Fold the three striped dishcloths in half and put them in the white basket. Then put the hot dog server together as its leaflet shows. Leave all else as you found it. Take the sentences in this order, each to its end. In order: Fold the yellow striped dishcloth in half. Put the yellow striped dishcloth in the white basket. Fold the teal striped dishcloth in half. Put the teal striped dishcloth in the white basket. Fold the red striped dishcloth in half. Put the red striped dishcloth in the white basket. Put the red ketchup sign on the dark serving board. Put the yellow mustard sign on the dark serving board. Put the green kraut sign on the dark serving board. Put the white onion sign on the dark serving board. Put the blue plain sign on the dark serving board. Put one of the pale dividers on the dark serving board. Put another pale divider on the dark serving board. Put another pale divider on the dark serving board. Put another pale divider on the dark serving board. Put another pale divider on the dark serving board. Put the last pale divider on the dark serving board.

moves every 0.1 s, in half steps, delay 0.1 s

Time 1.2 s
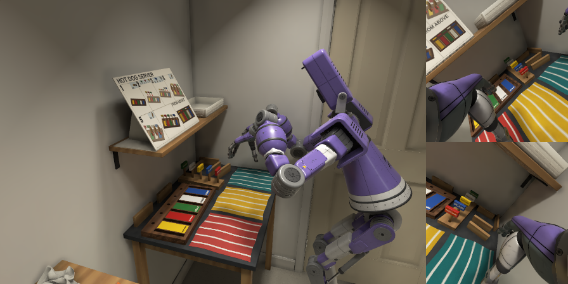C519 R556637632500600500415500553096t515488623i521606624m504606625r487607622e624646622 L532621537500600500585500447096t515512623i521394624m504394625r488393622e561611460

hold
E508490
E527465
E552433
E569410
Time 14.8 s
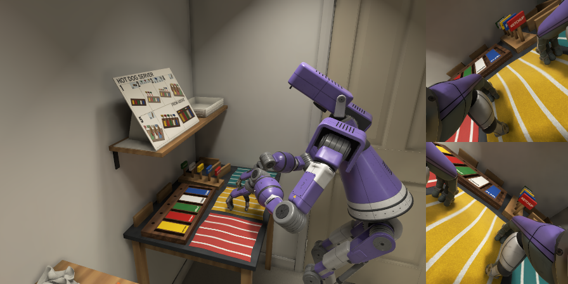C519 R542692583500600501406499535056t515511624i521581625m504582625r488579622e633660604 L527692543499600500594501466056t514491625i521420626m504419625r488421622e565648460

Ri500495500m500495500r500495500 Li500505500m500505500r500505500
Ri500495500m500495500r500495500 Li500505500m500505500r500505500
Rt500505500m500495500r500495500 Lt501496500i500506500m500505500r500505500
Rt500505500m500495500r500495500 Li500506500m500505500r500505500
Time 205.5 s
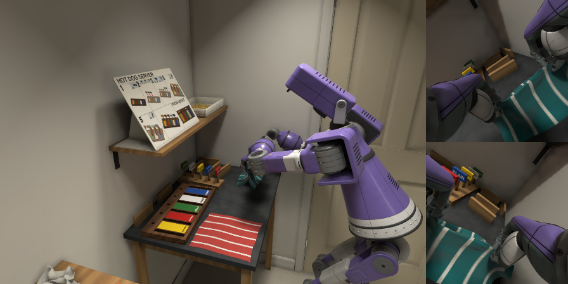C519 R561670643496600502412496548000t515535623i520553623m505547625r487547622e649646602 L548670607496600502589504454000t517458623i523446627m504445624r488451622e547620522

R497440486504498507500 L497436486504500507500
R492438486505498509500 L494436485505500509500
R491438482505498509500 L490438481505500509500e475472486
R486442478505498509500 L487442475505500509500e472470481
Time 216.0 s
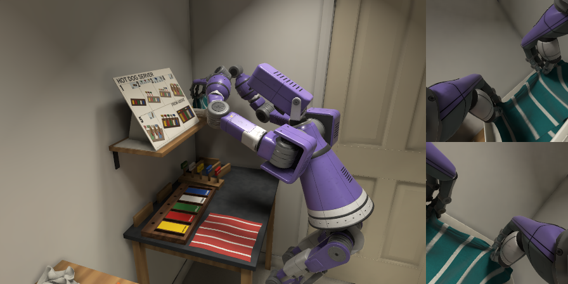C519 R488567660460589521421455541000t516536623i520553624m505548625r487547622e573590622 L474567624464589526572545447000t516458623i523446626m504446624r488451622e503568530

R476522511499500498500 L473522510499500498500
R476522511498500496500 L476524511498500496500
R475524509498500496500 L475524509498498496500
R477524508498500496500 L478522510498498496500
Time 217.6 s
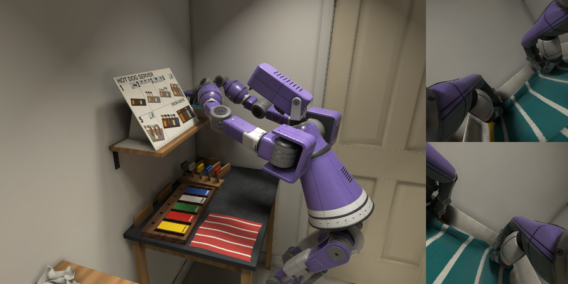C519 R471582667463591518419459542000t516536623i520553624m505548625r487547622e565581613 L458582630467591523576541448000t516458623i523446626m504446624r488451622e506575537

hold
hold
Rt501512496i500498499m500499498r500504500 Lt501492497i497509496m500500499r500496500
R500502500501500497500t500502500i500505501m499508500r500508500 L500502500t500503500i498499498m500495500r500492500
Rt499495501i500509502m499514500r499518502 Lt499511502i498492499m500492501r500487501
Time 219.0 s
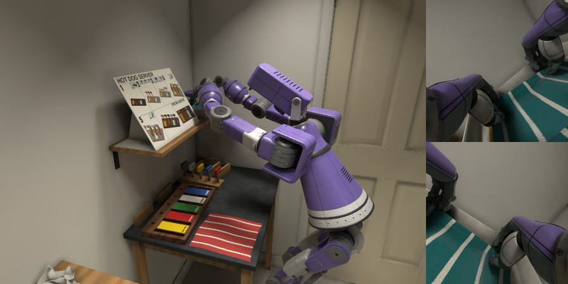C519 R471582667465592519418460542018t515530624i521564625m504563625r487564622e564580613 L458582630466591523576541449017t515469624i521437625m504437625r488436622e506575537

R501478497 L502478499
R502474499 L504474498
R504470498501502502500 L504472498
R505470497 L504470498
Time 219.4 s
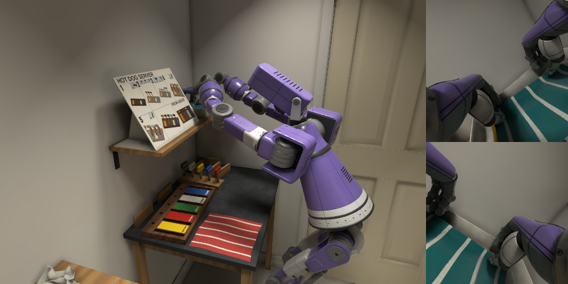C519 R472576666464591519419459542018t515530624i521564625m504563625r487564622e564574611 L458577630466591523576541449017t515469624i521437625m504437625r488436622e508572538

R506472499 L506472499501502502500
R507470496 L510474497e503478494
R511474494 L511472494e505472493
R517474493501500502500 L514472492
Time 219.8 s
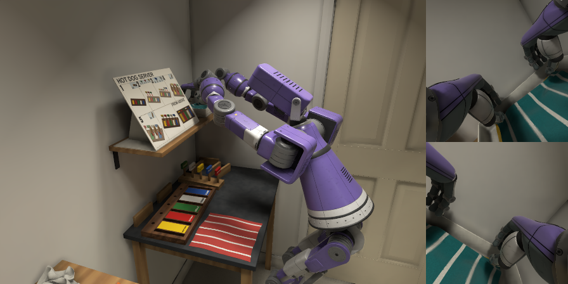C519 R473570665464591519419459542018t515530624i521564625m504563625r487564622e565569609 L460570629466591523575541448017t515469624i521437625m504437625r488436622e510567537

R520476496 L520476494
R523482492 L523480492500502500500
R522480490 L522480490501502502500
R520484491 L519484490
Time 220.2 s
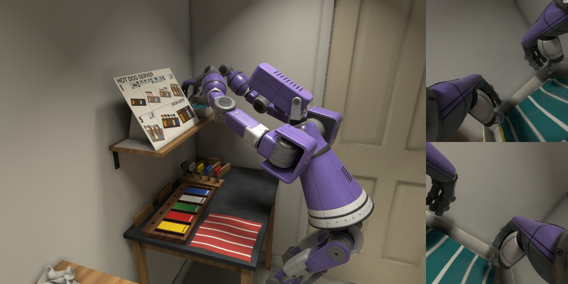C519 R478566664463591520419458542018t515530624i521564625m504563625r487564622e567575614 L464566627465591524574542448017t515469624i521437625m504437625r488436622e509565535

R515488494499500503500 L515490494
R512494496 L510494497
R506500499 L506498499
hold
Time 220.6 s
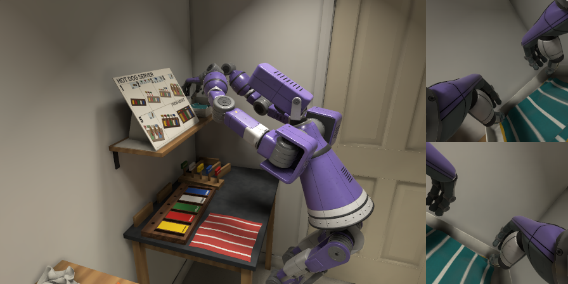C519 R481564663462590520420457542018t515530624i521564625m504563625r487564622e568578616 L467564626465591524574542448017t515469624i521437625m504437625r488436622e508564534

hold
hold
R502506499499498498500 L500506500498500496500
R504512500497498495500 L502512499496500493500
R507520501498500492500 L503520501493500490500
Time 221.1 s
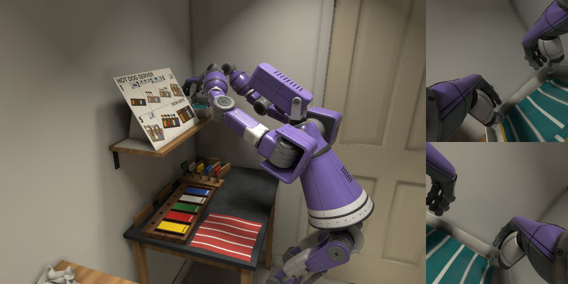C519 R481565663463591519419458542018t515530624i521564625m504563625r487564622e568578616 L467565626467591523575540447017t515469624i521437625m504437625r488436622e509564534

R508526498497500490500 L503526501492498489500
R508532498494500489500 L504530498491498487500
R509532500494498489500 L502532499491498487500e512498509
R507534501495498491500 L502534499491500487500e511494508
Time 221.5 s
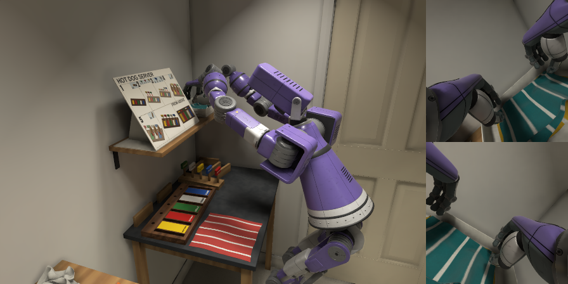C519 R483571663469594516416466543018t515530624i521564625m504563625r487564622e569580617 L468571626475595517578530446017t515469624i521437625m504437625r488436622e511564537

R506534499495500491500 L502532499492500489500e509496509
R506534499495500491500 L500534500492500489500e510500506
R504534500496500493500 L500534500494500489500
R503530501497500495500 L500530500495500491500
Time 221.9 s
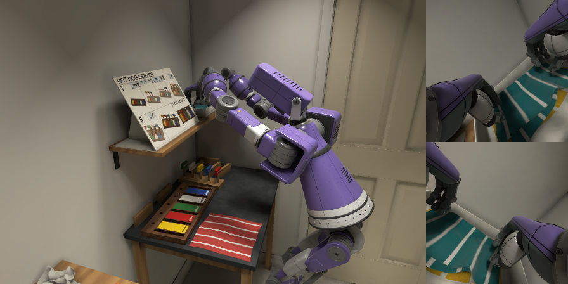C519 R485578662475596513414472543018t515530624i521564625m504563625r487564622e569584618 L468578625484598511581520444017t515469624i521437625m504437625r488436622e512565538

R503524501497500495500 L500526500494500494500
R503518501 L501520502
R501512502499500498500 L501514502498500496500
R500506500
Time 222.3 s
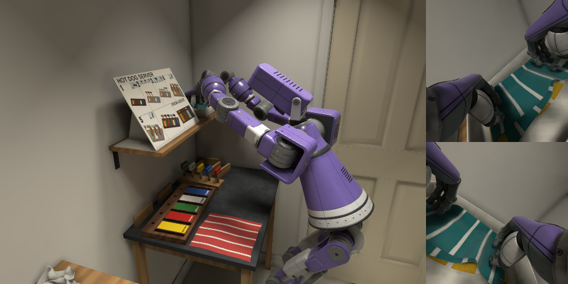C519 R485583662478597511414476544018t515530624i521564625m504563625r487564622e569586618 L469584626488599508581515444017t515469624i521437625m504437625r488436622e513566540

hold
hold
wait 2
R500502500 L499502498
R498504501
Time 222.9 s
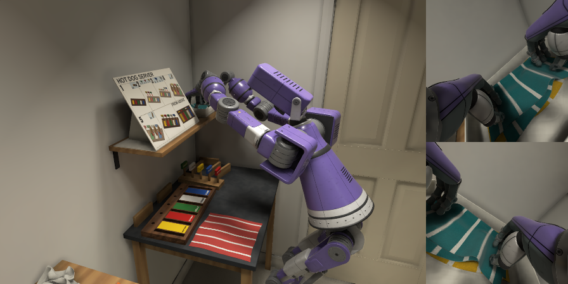C519 R485584662478597511413476544018t515530624i521564625m504563625r487564622e569586618 L469584626489599508582514444017t515469624i521437625m504437625r488436622e513566539

L500504500
R500504500
R500504500 L498504501t500501500
L498504501
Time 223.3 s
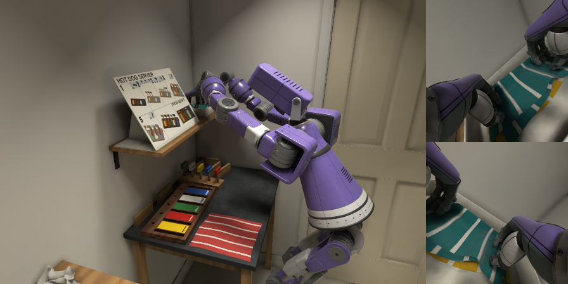C519 R485584662478597511413476544018t515531624i521564625m504563625r487564622e569587618 L469584625489599508582514444017t515469624i521437625m504437625r488436622e512567539

hold
R498504501
Rt500499501
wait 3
Lt500502500
Rt501498500
Lt499502501
hold
R499504503 L501504502
R497504504t501498501 L502504504
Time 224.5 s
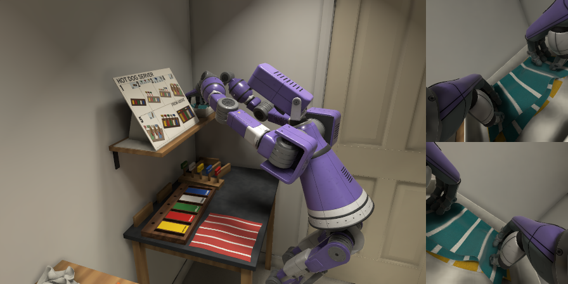C519 R485584662478597511413476544018t515531624i521564625m504563625r487564622e569587618 L469585625489599508582514444017t515469624i521437625m504437625r488436622e512567539

R497504506 L502504504
R498504508 L505502504
R498504510 L507502505t501504500
R498504513t499499500 L510504506
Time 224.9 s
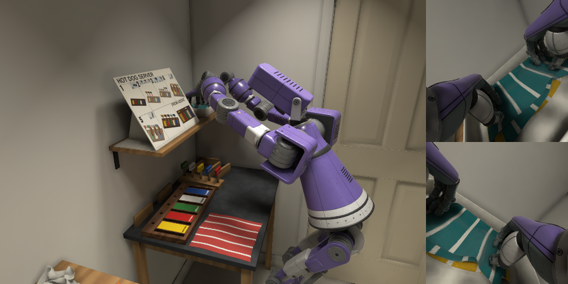C519 R485584663478597511413476544018t516530625i521564625m504563625r487564622e569585618 L470585626489599508582514444016t514468624i521437625m504437625r488436622e513567540

R498502513 L510504506t502504501
R498502513t498499500 L507502505
R498502510 L508502507
R498502510t498499500 L508504507
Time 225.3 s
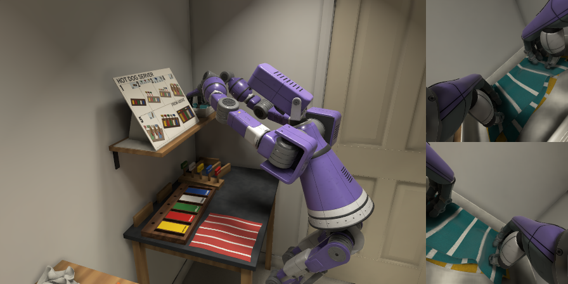C519 R485584665479597511413476544018t516530625i521564625m504563625r487564622e569583617 L471585627489599508582514444017t514470624i521437625m504437625r488436622e513567540

R497502511t498499500 L508504507
R498502510t498499500 L507504505
R499502507t498499500 L507504505
R499502507
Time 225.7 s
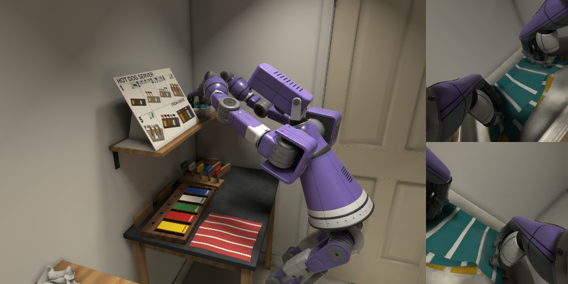C519 R485584667479597511413476544018t516530624i521564625m504563625r487564622e568581617 L473585627489599508582514444017t515469624i521437625m504437625r488436622e514567541

Rt498499500
L502502504
hold
R499502503 Lt502503500
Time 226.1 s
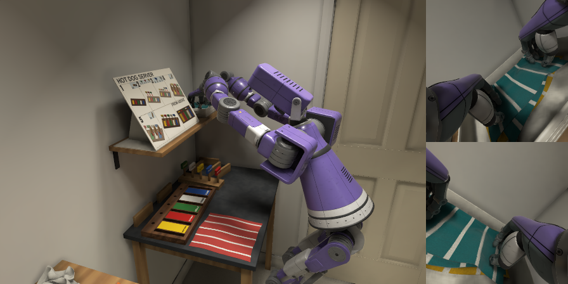C519 R484584668479597511413476544018t515530624i521564625m504563625r487564622e568580617 L474584628489599508582514444018t515470625i521437625m504437625r488436622e514567541

hold
hold
hold
R500498500 L500496500501500502500t500501501
R500492500 L500488500501498502500
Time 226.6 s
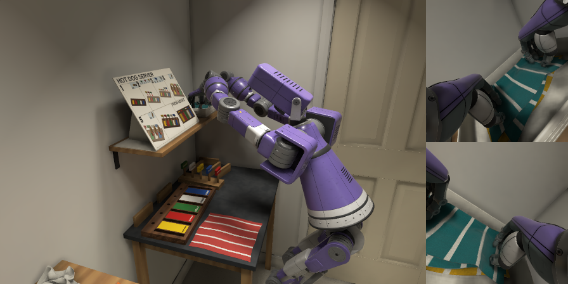C519 R484584668479597511413476544018t514530624i521564625m504563625r487564622e568580617 L474584628489599508582514444018t516471624i521437625m504437625r488436622e514566541

R500486500 L503478501501498502500e514482501
R502480499t501500500 L504472500502498504500t499499500e514478501
R504480498 L504468498t499498499
R502482499502502499500 L502472499501498502500
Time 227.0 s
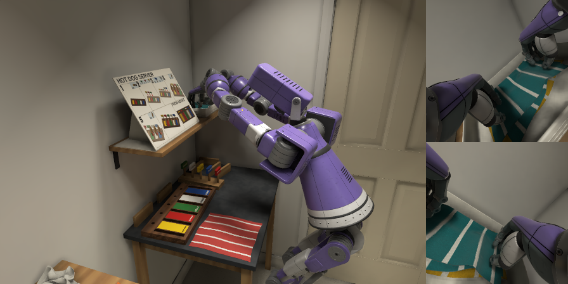C519 R485581668478597511413476544019t514530624i521564625m504563625r487564622e568577616 L474580628487599509582516445019t516471625i521437625m504437625r488436622e516563541

R501486502 L502478499501498502500
R502488499 L502484499
L500492500
R500498500
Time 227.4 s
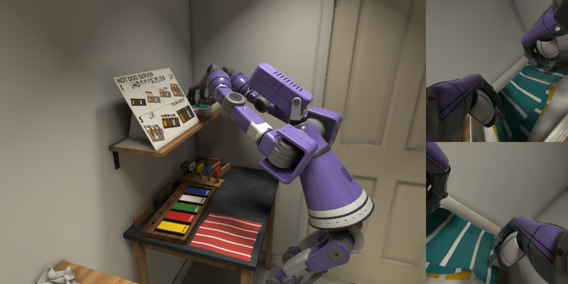C519 R485578668479597512414476544019t515530624i521564625m504563625r487564622e568573614 L475575627486599509582517446017t515470624i521437625m504437625r488436622e520561543

L500500500
hold
hold
R502496499t500497500i500503500m500504500r500504500 L504492500501498502500t500503500i500496500m500496500r500496500
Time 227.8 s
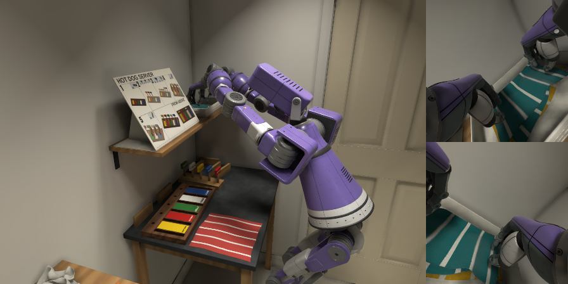C519 R485578668479597512414476545019t515530624i521564625m504563625r487564622e568573614 L475575628486599509582517446017t515470624i521437625m504437625r488436622e520561543

R504490500t500491500i500509500m500509500r500509500 L510484497504496503500t500509500i500491500m500491500r500491500
R507484501498500501500 L516478496504496503500t500514500i500486500m500486500r500486500
R509482500r500505500 L520474494502494504500t500517500i500484500m500484500r500485500
R510482502499500498500 L526476493502494504500t500518500i500483500m500483500r500483500
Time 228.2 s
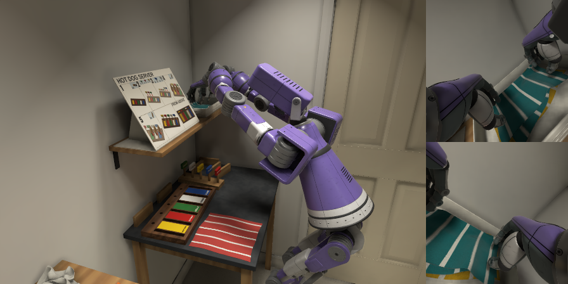C519 R486575668479597511414476545035t515522624i521572625m504571625r487572622e569570614 L477571627483598511584520449040t515480624i521426625m504425625r488425622e520559541

R511484503 L530480493501494502500t500514500i500487500m500487500r500487500
R508490502499500498500 L529488491500494500500i500492500
R508494502 L532496492500494500500
R508496502499500498500e505474493 L534500491500492500500
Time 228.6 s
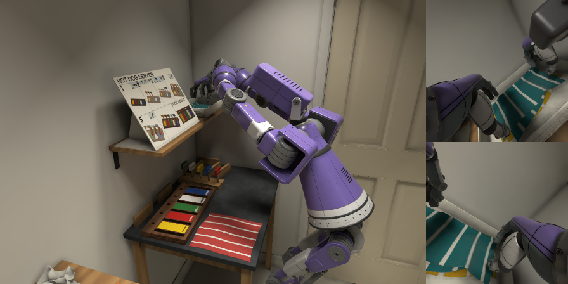C519 R488572668480597510414477545036t515521624i521572625m504572625r487573622e570565612 L483568625482598511586521453072t515497624i521410626m504410625r488410622e519557539

R508500502e506472490 L536502490500494500500
R512496505499500498500e503484494 L536502490500494500500e497488490
R510500502e503492501 L535502488500494500500
L534502491499494498500
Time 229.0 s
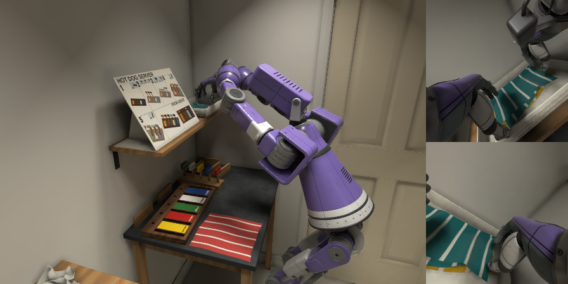C519 R490572669481598510413479544036t515521624i521572625m504572625r487573622e571561610 L491567623480597510588522457073t515497624i521409626m504410625r488409622e519555537

L529508491499496498500
R500496500500500500500e500506504 L524502494500498500500
R502500499e498514513 L515504494500498500500
Re498512510
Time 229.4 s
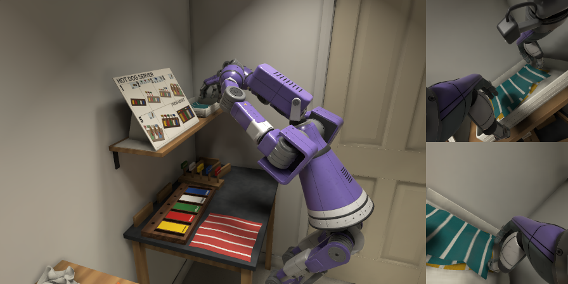C519 R491572669481598509413479545036t515521624i521572625m504572625r487573622e571562611 L497569621480598510589522460073t515497624i521409626m504410625r488409622e518554536

hold
L500500500
hold
hold
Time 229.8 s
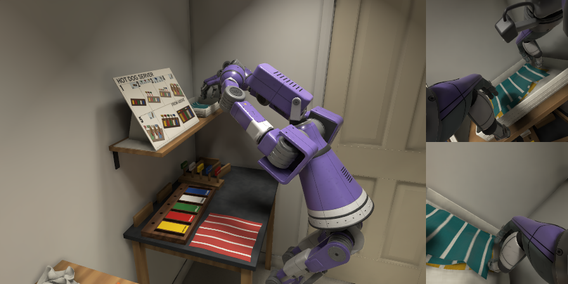C519 R491572669482598509413480545036t515521624i521572625m504572625r487573622e571564612 L497569621481598509589522460073t515497624i521409626m504410625r488409622e518554536

hold
R498502501 L500504500
R498506501 L500510500
R497508499 L500512500e498496496
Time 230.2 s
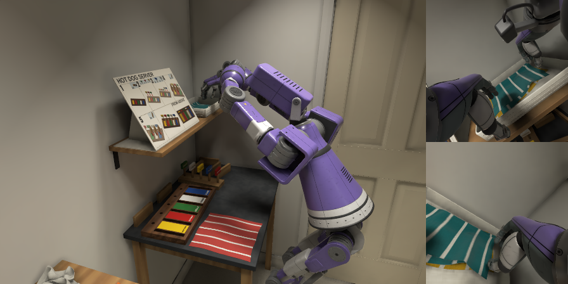C519 R491572669482598509413480545036t515521624i521572625m504572625r487573622e571564612 L497570621481598509589522460073t515497624i521409626m504410625r488409622e518555536

R496508502500498500500 L498512501e499492494
R499506503501498502500 L500510500
R498504501 L502510499
R497510504 L500514500
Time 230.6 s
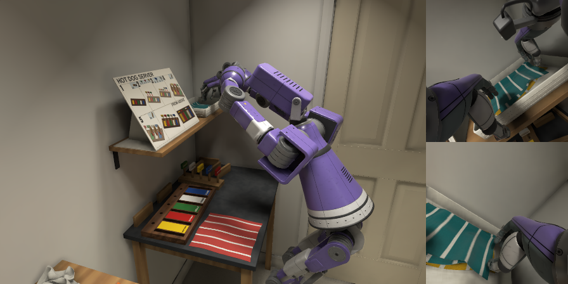C519 R490574669481598509413479544036t515521624i521572625m504572625r487573622e571568614 L497572621481598509589522460073t515497624i521409626m504410625r488409622e517554535

R496506502501498502500 L498512501
R498508501 L499510498
R498508501 L500510500
R498506501 L500512500
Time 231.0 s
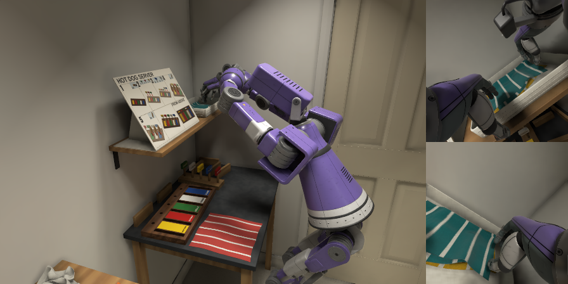C519 R490576669480598510412478543036t515521624i521572625m504572625r487573622e571570615 L497575621481598509589522460073t515497624i521409626m504410625r488409622e516555535

R496508502500498500500 L500512500499500498500
R496508502 L500512500
R496506502501498502500 L500512500
R498506501 L500512500
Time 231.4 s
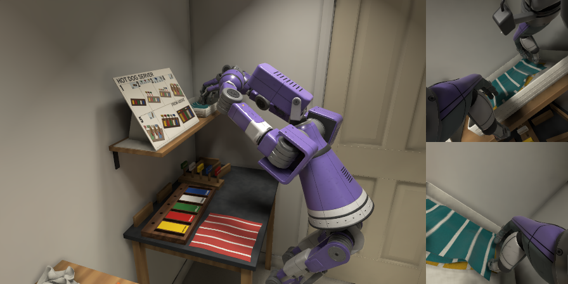C519 R489577670480597510412477542036t515521624i521572625m504572625r487573622e571571616 L497577621481598509589521460073t515497624i521409626m504410625r488409622e515556535

R498506501 L500510500
R496506502 L500512500
R496508502501498502500 L500512500
R498508501 L500512500
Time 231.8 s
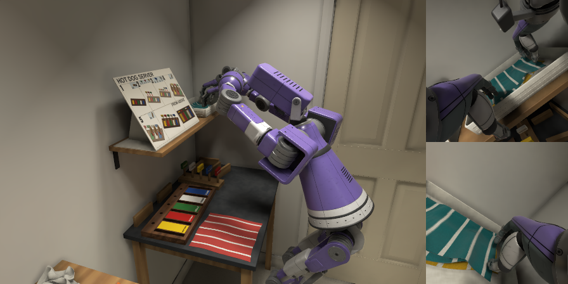C519 R488578670479597510412477541036t515521624i521572625m504572625r487573622e571573616 L497580621481598509589521460073t515497624i521409626m504410625r488409622e514557535

R498508501 L500512500498500501500
R498506501 L500510500
R496506502501498502500 L500510500e499500498
R496506502 L499512498e498496496
